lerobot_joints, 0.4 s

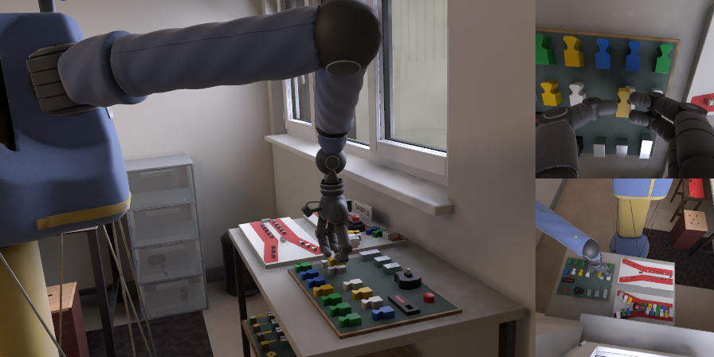R joints 98 47 -121 115 -66 -6 74, 651 -297 58, 1 1 -100, 14 99 1, 16, tips 0 -22 159, 15 16 160, -15 17 160. Torso joints 740. Camera 58 -1309 537, 37 90 -21, 92 -39 -7
{"j1.pos": 97.9, "j2.pos": 47.1, "j3.pos": -120.6, "j4.pos": 115.1, "j5.pos": -65.6, "j6.pos": -6.1, "j7.pos": 73.6, "grip.pos": 10, "thumb_x.pos": 0.0, "thumb_y.pos": -21.6, "thumb_z.pos": 159.0, "index_x.pos": 15.2, "index_y.pos": 15.9, "index_z.pos": 160.0, "middle_x.pos": -15.2, "middle_y.pos": 17.3, "middle_z.pos": 160.2, "t1.pos": 739.8}

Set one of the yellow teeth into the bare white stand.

{"j1.pos": 96.7, "j2.pos": 36.3, "j3.pos": -117.4, "j4.pos": 114.6, "j5.pos": -67.0, "j6.pos": -5.0, "j7.pos": 84.3, "grip.pos": 1, "thumb_x.pos": 0.0, "thumb_y.pos": -16.6, "thumb_z.pos": 156.7, "index_x.pos": 15.2, "index_y.pos": 12.8, "index_z.pos": 158.8, "middle_x.pos": -15.2, "middle_y.pos": 12.7, "middle_z.pos": 158.4, "t1.pos": 739.5}
